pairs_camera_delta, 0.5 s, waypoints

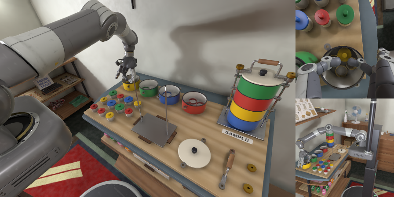R -139 -125 996, -10 87 49, -68 -42 60, 18, tips 0 -23 157, 30 104 173, 0 18 159, -30 103 173. Base. Camera 582, -11 -78 -62

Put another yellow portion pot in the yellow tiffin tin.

position x=-42 y=+7 z=-52 rotation rx=+2.4 ry=+8.0 rz=+0.4 grip=+4 thumb thumb_x=+0 thumb_y=-1 thumb_z=+1 index index_x=+0 index_y=+13 index_z=-9 middle middle_x=+0 middle_y=+4 middle_z=+1 ring ring_x=+0 ring_y=+13 ring_z=-9 | base forward=+0 left=+0 turn_left=+0.0
